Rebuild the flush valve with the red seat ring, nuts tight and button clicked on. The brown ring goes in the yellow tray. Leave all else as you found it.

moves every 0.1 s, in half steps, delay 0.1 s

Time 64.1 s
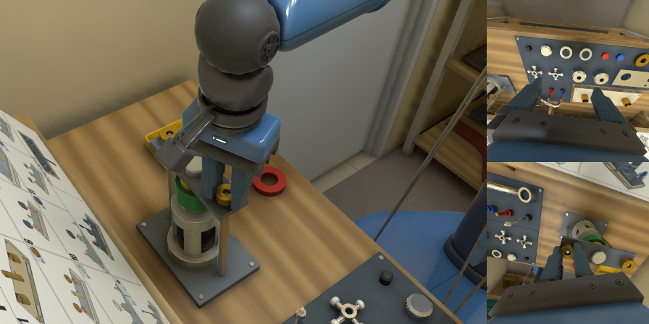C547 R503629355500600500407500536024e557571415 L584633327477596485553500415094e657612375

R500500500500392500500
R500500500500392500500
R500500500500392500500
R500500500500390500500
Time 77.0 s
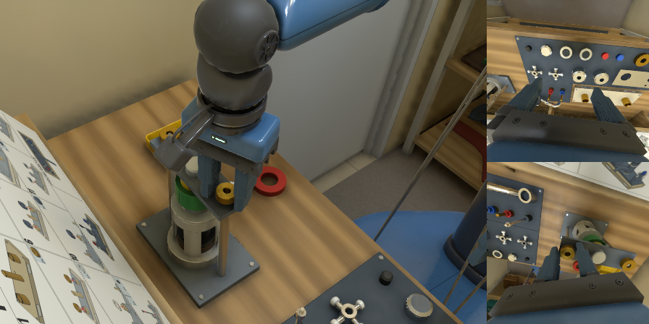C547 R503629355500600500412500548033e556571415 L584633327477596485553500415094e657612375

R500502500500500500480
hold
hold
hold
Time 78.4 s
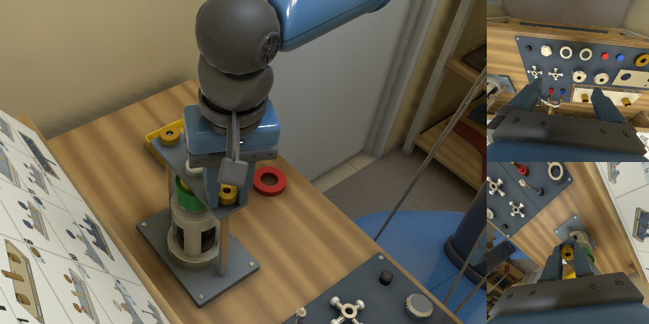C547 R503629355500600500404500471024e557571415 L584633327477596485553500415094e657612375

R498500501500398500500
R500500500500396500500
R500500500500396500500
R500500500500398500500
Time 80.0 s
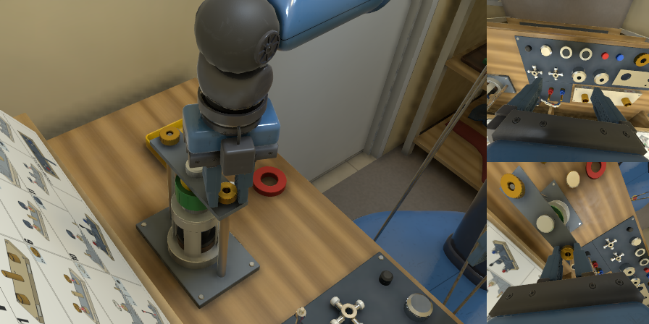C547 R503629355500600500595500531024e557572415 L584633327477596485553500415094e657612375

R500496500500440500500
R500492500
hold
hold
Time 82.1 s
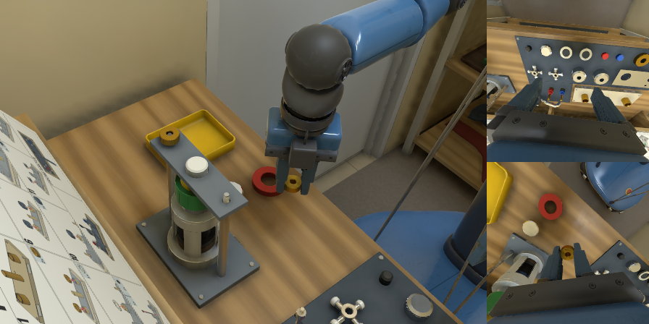C547 R529656381500600501599500490024e581603441 L584633327477596485553500415094e657612375

R504570507498524501500
R502554503500514500500
R500538500
R500526500498500501520
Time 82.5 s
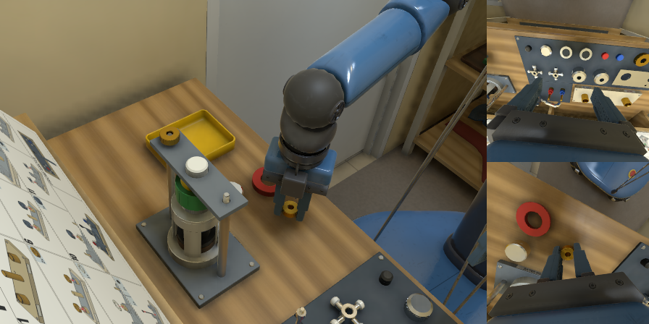C547 R530672383500600500596500471024e582604442 L584633327477596485553500415094e657612375

R500512500
R501504502500500500500
hold
hold
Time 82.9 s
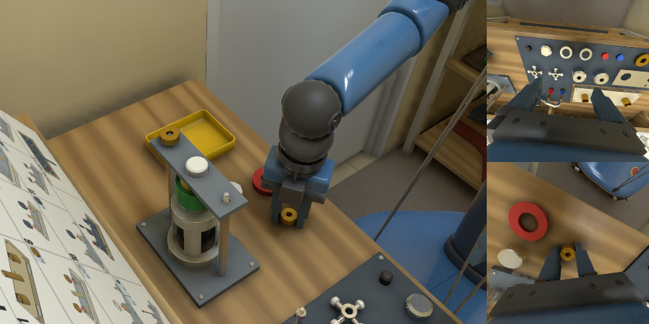C547 R530676383500600500596500471037e582604442 L584633327477596485553500415094e657612375

hold
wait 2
R502480499
R500454500500502500500
R495432499500512500500
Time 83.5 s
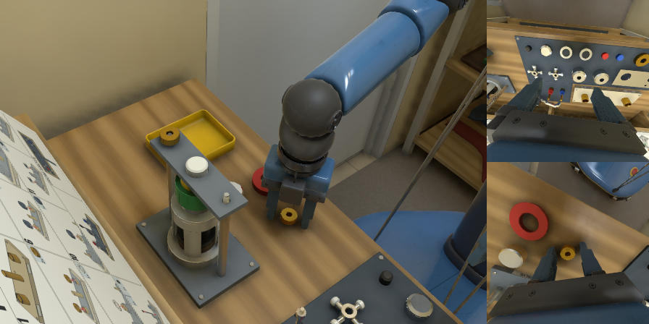C547 R530674383500600500596500471044e582604442 L584633327477596485553500415094e657612375

R487416498500524500496
R478408499500530500500
R468408498502534499500
R457412498501536497500
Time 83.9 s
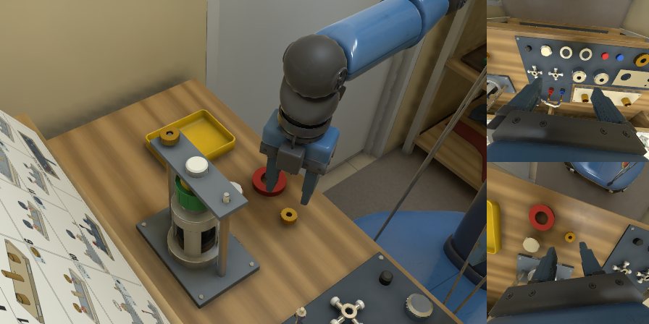C547 R527656383499600499590500457044e581603442 L584633327477596485553500415094e657612375

R447416497500534500500
R441422496500534500500
R434428496500536500500
R427434495500536500500
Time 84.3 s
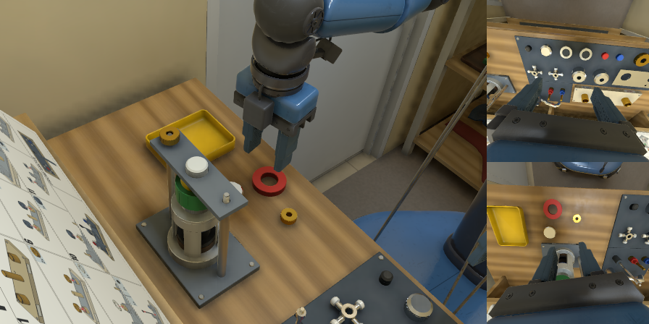C547 R516637382500600500575500434040e571597436 L584633327477596485553500415094e657612375

R422440496500534500500
R417450494500534500500
R414462494500534500500
R421484494500530500500
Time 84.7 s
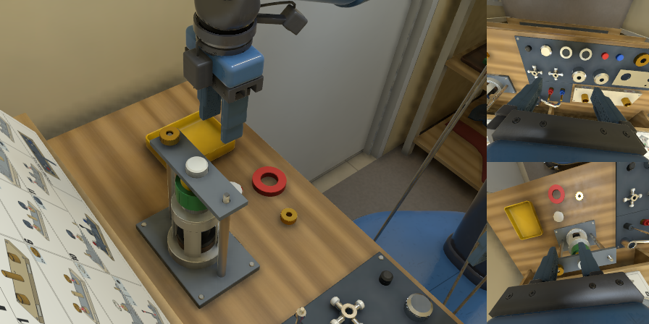C547 R498624381500600500554500416040e558585430 L584633327477596485553500415094e657612375

R437506496501522502500
R464526499499512503500
R487538498498504501500
R498536501
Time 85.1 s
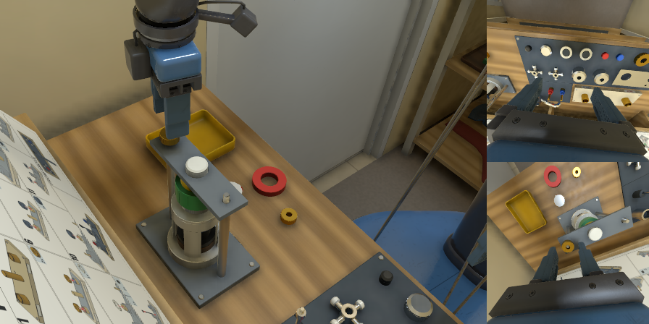C547 R485624380500600500539500408040e548575427 L583633327477596485553500415094e657612375

R500524500
R500514500
hold
hold
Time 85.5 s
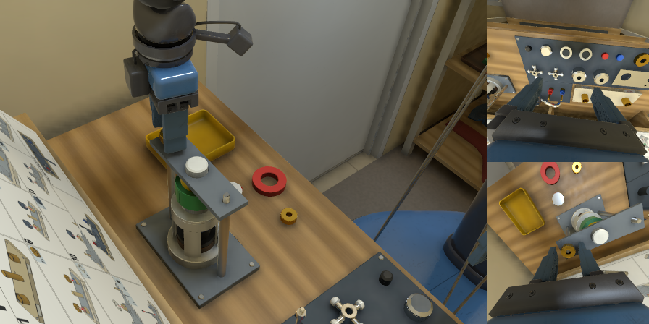C547 R484629380500600500538500408040e548575428 L584633327477596485553500415094e657612375

R502500499500500500474
hold
hold
hold
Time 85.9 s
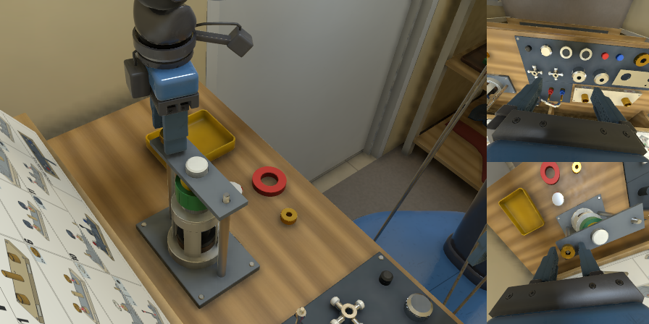C547 R484629380500600500538500408040e548575428 L584633327477596485553500415094e657612375

hold
hold
hold
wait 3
R500502500500456500500
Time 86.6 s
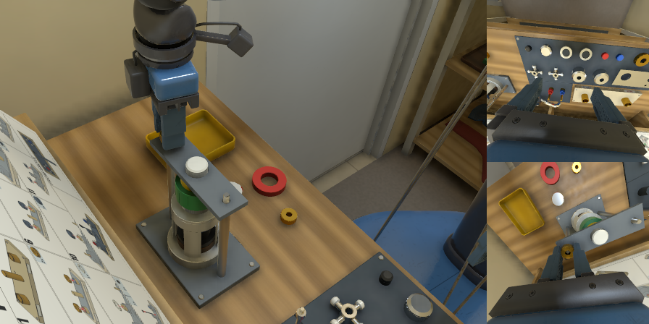C547 R484629380500600500538500408024e548575428 L584633327477596485553500415094e657612375

R500502500500412500500
R500502500500398500500
R500502500500398500500
R501502502500398500500
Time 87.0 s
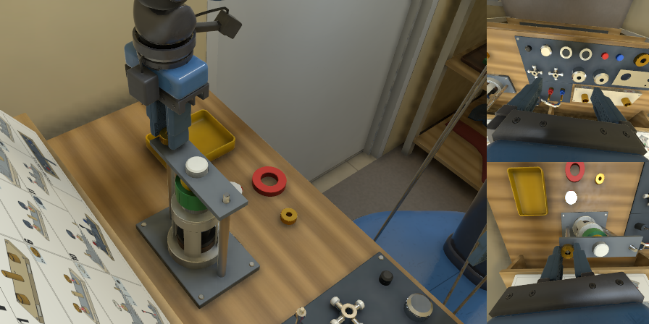C547 R484629380500600500580500440024e548575427 L584633327477596485553500415094e657612375

R501502502500396500500
R500502500500396500500
R500502500500396500500
R498502501500398500500
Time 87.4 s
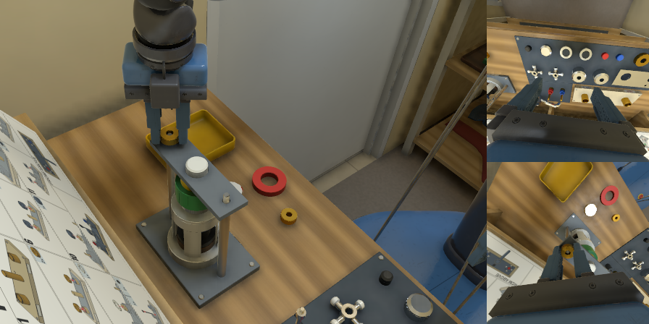C547 R484629380500600500599500515024e548575427 L584633327477596485553500415094e657612375

R498502501500398500500
R498502501500396500500
R498502501500396500500
R498502501500398500500
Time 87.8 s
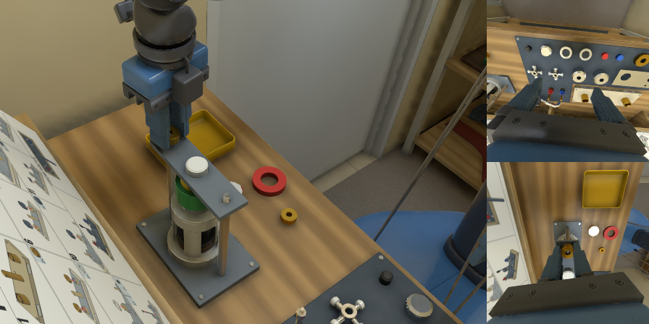C547 R484629380500600500559500581024e548574427 L584633327477596485553500415094e657612375

R498502501500398500500
R500502500500396500500
R500502500500404500510
R500502500500440500509
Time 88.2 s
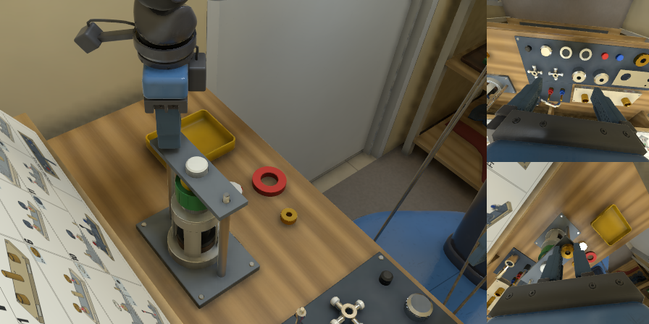C547 R484629380500600501484500599024e548574427 L584633327477596485553500415094e657612375

hold
hold
R500500500500508500500
R500500500498546501500
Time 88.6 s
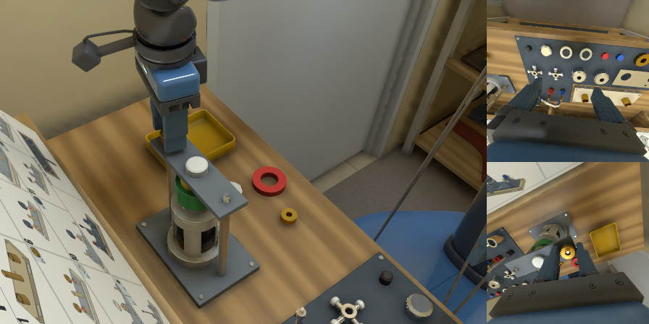C547 R484629380500600501458499591033e548575427 L583633327477596485553500415094e657612375

R500500500498588501500
R501502502500606500500
R500500500500608500500
R500500500500608500500
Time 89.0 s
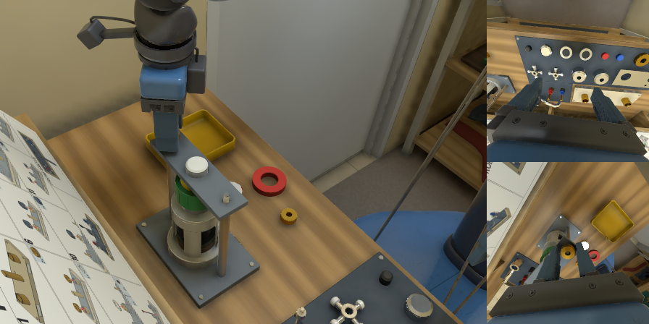C547 R484630380500600500513500599033e548575428 L584633327477596485553500415094e657612375

R500500500500610500500
R500500500500610500500
R500500500500608500500
R500500500500608500500
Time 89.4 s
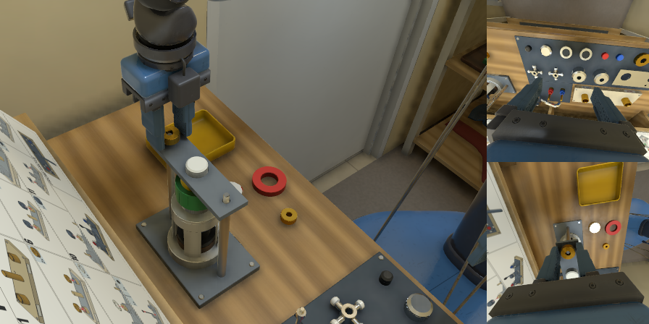C547 R484629380500600500583500556033e548575428 L584633327477596485553500415094e657612375

R500500500500608500500
R501500502500610500500
R501502502500610500500
R500502500500608500500
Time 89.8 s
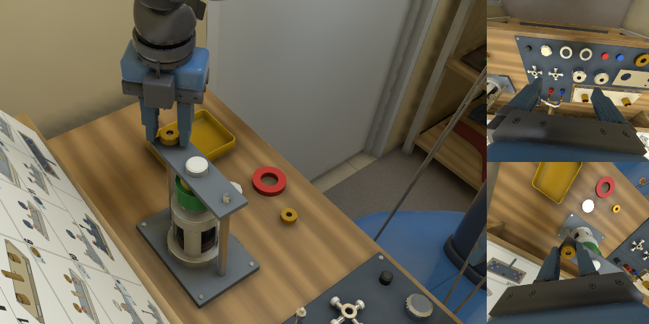C547 R484629380500600500597500477033e548575428 L584633327477596485553500415094e657612375

R500500500500608500500
R500500500500608500500
R502500499500608500500
R500500500498610501500
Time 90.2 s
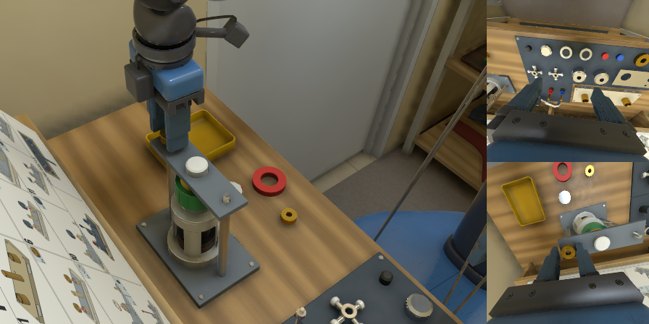C547 R484629380500600500548500412033e548575427 L584633327477596485553500415094e657612375

R501500502498610501500
R501502502500608500500
R500500500500608500500
R500500500500608500500
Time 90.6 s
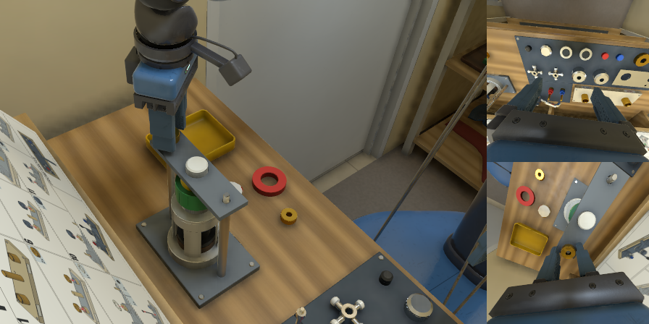C547 R484630380500600500467500406033e548575428 L584633327477596485553500415094e657612375

R500500500500608500500
R500500500500610500500
R500500500500610500500
R500500500500608500500
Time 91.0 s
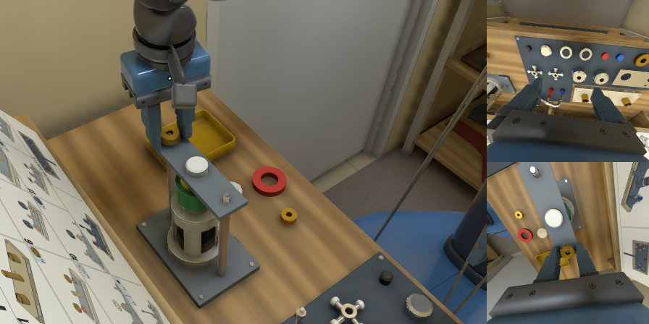C547 R484629380500600500408500462033e548575427 L584633327477596485553500415094e657612375

R500500500500608500500
R501502502500608500500
R501502502500602500500
R502500499500562500500
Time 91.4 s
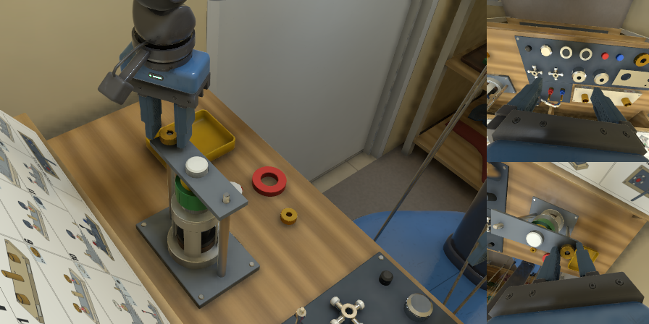C547 R484629380500600500410500543033e548574427 L584633327477596485553500415094e657612375

R502500499500520500500
hold
R500500500501500502481
hold
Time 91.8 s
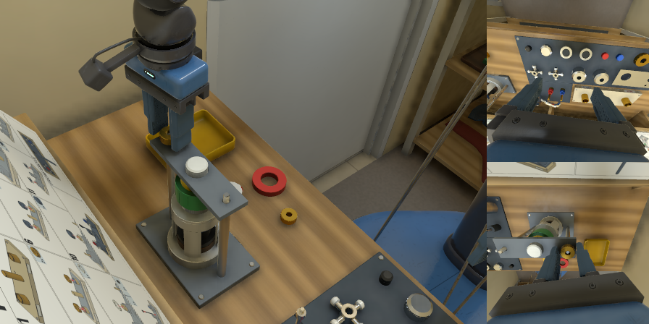C547 R484629380501600500425500566033e548575427 L584633327477596485553500415094e657612375

hold
R501502502
hold
hold
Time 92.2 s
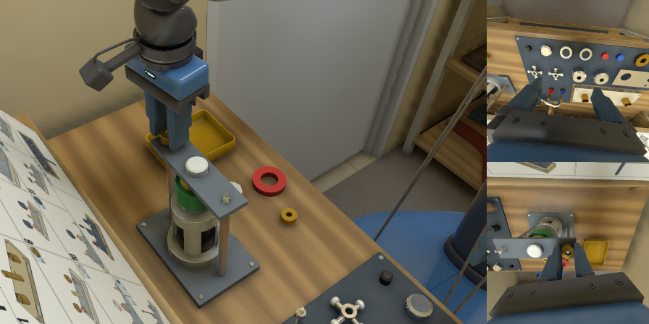C547 R484629380500600501425499566025e548575427 L584633327477596485553500415094e657612375

hold
hold
R501502502499454498500
R501502502499406498500
R501502502500392500500
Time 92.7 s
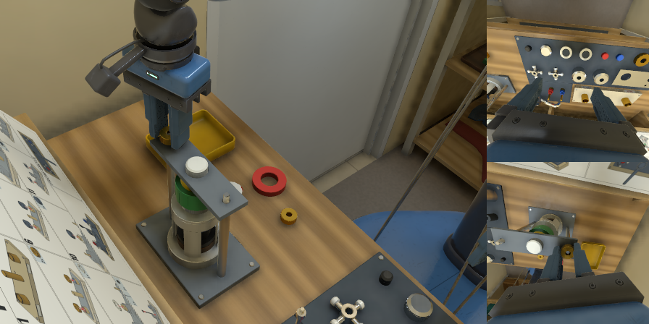C547 R484629380500600500411500546024e548575427 L584633327477596485553500415094e657612375

R501502502500392500500
R501502502500392500500
R499502503500392500500
R498502501500392500500
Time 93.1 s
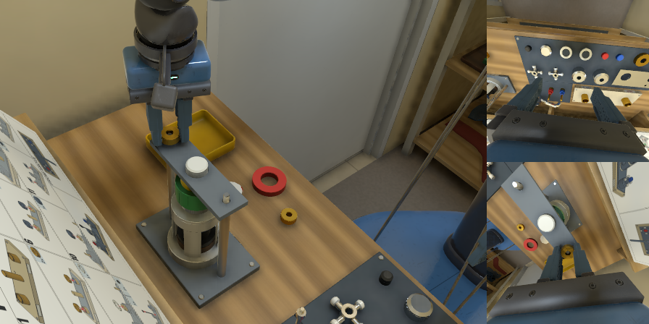C547 R484629380500600500406500465024e548575428 L584633327477596485553500415094e657612375

R498502501500390500500
R498502501500390500500
R498502501500392500500
R498502501500392500500
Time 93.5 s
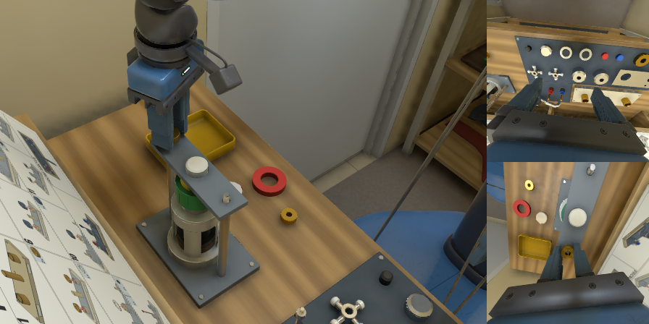C547 R484629380500600500464500407024e548575428 L584633327477596485553500415094e657612375

R498502501500392500500
R498502501500390500500
R498502501500390500500
R498502501500392500500
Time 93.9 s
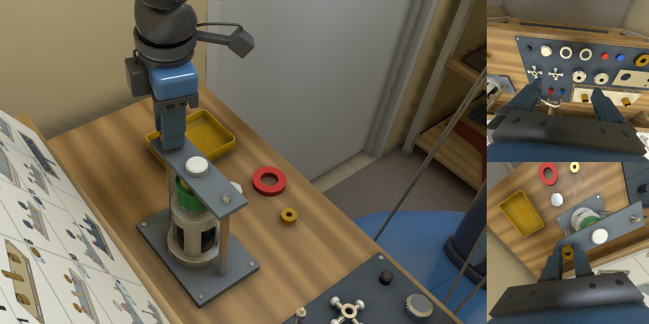C547 R484629380500600500545500411024e548575428 L584633327477596485553500415094e657612375

R498502501500392500500
R500502500500390500500
R500502500500390500500
R500502500500392500500
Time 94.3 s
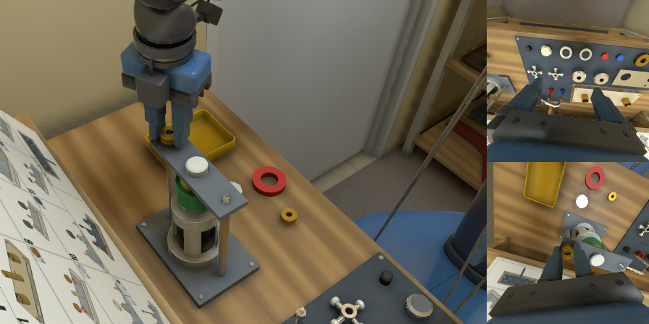C547 R484629380500600500596500474024e548575428 L584633327477596485553500415094e657612375

R500504500500392500500
R500504500500392500500
R500504500500390500500
R500504500500390500500
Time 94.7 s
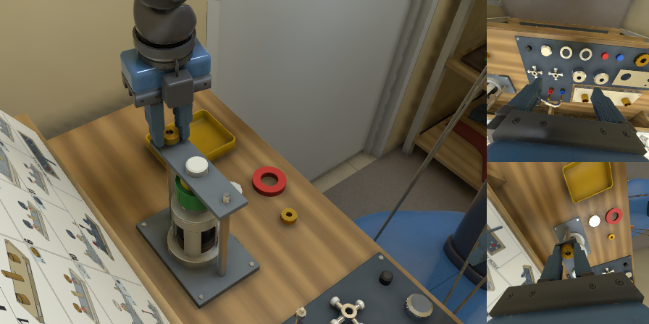C547 R484629380500600500584500554024e548575427 L584633327477596485553500415094e657612375

R500504500500392500500
R500504500500392500500
R500504500500392500500
R500504500500392500500
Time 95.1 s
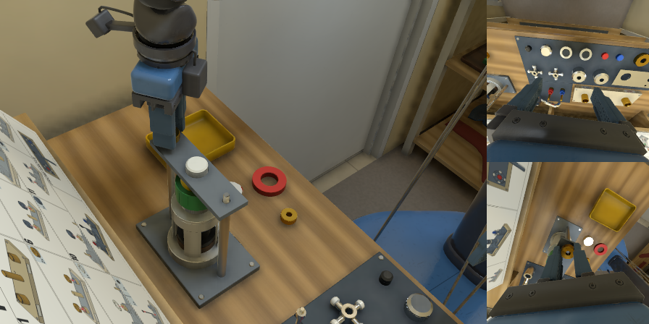C547 R484629380500600500517500599024e548575427 L584633327477596485553500415094e657612375

R500504500500398500510
R501504502500436500509
hold
hold
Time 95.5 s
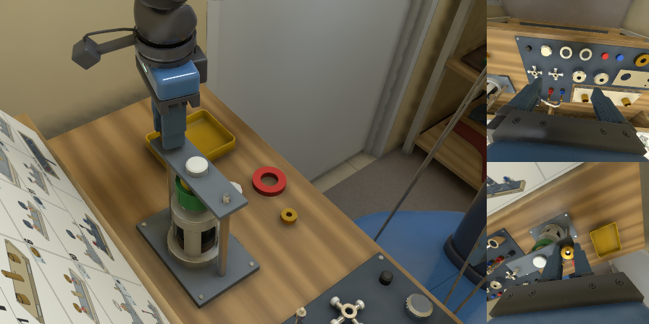C547 R484629380500600500458500591024e548575427 L584633327477596485553500415094e657612375

hold
hold
R500500500500508500500
R500500500500546500500
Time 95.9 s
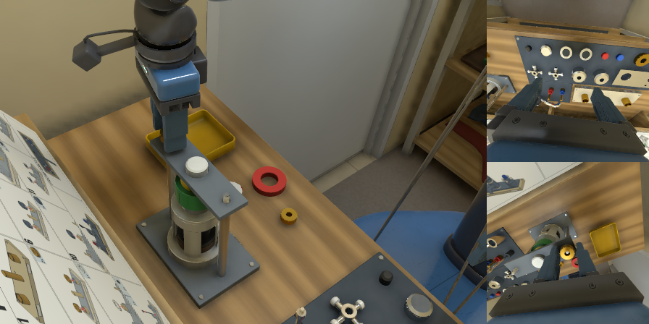C547 R484630380500600500459500591033e548575428 L584633327477596485553500415094e657612375

R500500500500588500500
R500500500500606500500
R500500500500608500500
R500500500500608500500
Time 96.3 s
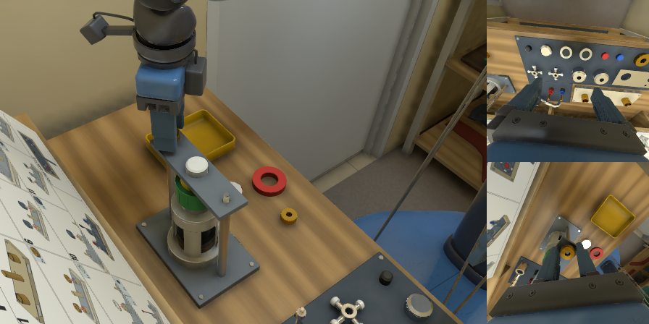C547 R484629380500600500524500597033e548575428 L584633327477596485553500415094e657612375

R500500500500608500500
R502500499500608500500
R502500499500608500500
R500502500500610500500
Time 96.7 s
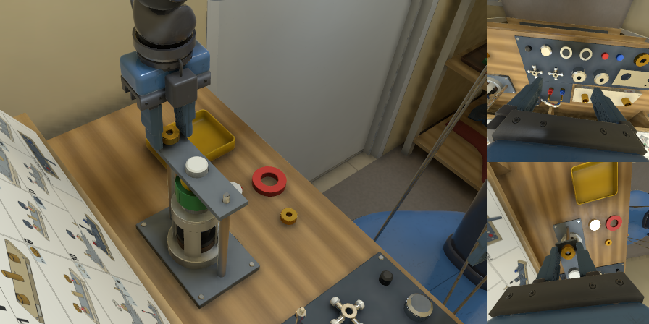C547 R484629380500600500588500548033e548575428 L584633327477596485553500415094e657612375

R500502500500610500500
R501500502500608500500
R501500502500608500500
R500500500500608500500
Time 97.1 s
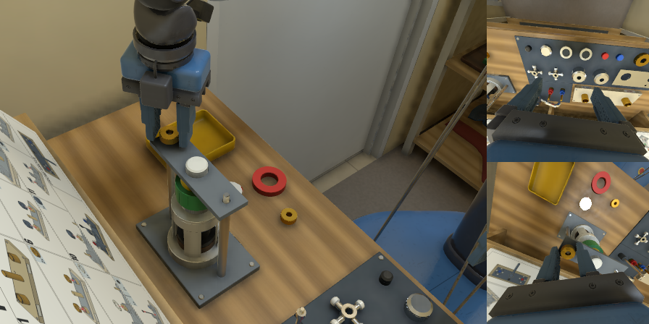C547 R484629380500600500594500467033e548575428 L584633327477596485553500415094e657612375

R500500500500608500500
R500500500500610500500
R500500500500610500500
R500500500500608500500
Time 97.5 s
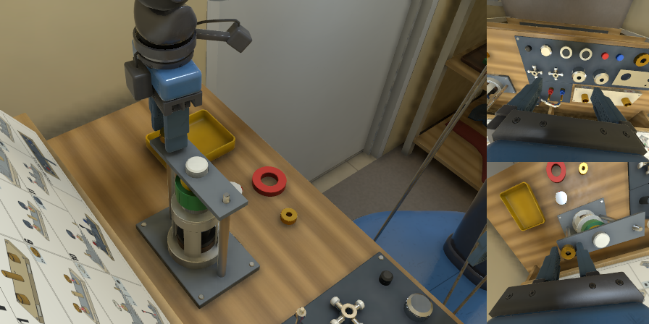C547 R484629380500600500538500408033e548575428 L584633327477596485553500415094e657612375

R500502500500608500500
R500502500500608500500
R500500500500608500500
R501500502500610500500
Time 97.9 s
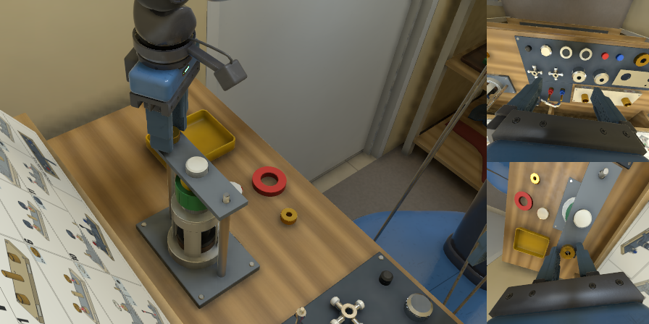C547 R484630380500600500457500410033e548575427 L584633327477596485553500415094e657612375

R501500502500610500500
R500500500500608500500
R500500500500608500500
R500502500500608500500
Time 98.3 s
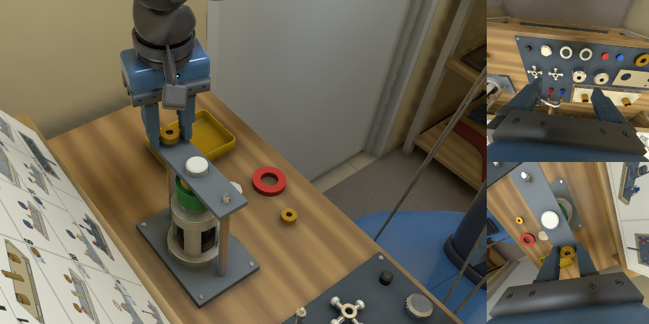C547 R484629380500600500404500471033e548574427 L584633327477596485553500415094e657612375

R500502500500608500500
R500500500501608502500
R501500502501602502500
R503500501500564500500
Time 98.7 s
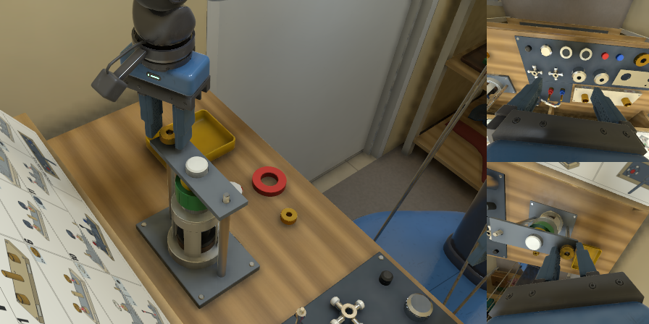C547 R484629380500600501414500551033e548574427 L584633327477596485553500415094e657612375

hold
hold
R500500500500500500481
hold
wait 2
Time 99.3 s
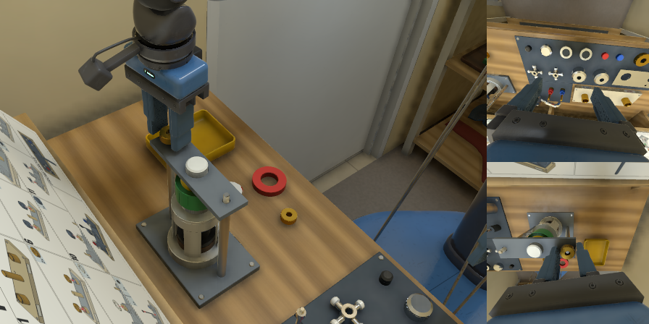C547 R484629380500600500425500566033e548575427 L584633327477596485553500415094e657612375

hold
hold
hold
hold
R500502500500452500500
